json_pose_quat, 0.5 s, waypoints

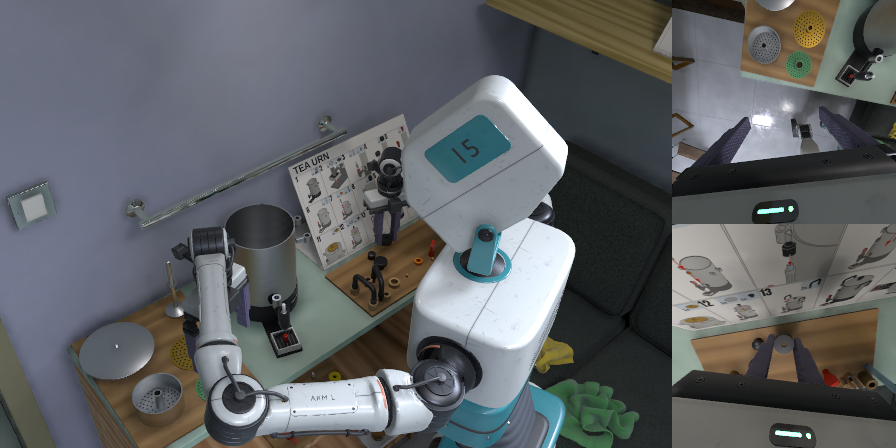R 460 -449 49, 0 0 -100, -61 -79 0, 35. L 478 240 291, 0 0 -100, 0 -100 0, 128. Base. Camera -160 923 1384, 37 -66 -65, -86 -51 1
{"right": {"position": [0.460, -0.449, 0.049], "rotation": [0.002, -0.947, 0.321, 0.002], "gripper": 0.035}, "left": {"position": [0.478, 0.240, 0.291], "rotation": [0.000, 1.000, 0.000, 0.000], "gripper": 0.128}, "base": [0.000, 0.000, 0.000]}

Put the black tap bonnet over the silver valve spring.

{"right": {"position": [0.481, -0.277, 0.123], "rotation": [0.001, -0.947, 0.321, 0.001], "gripper": 0.024}}
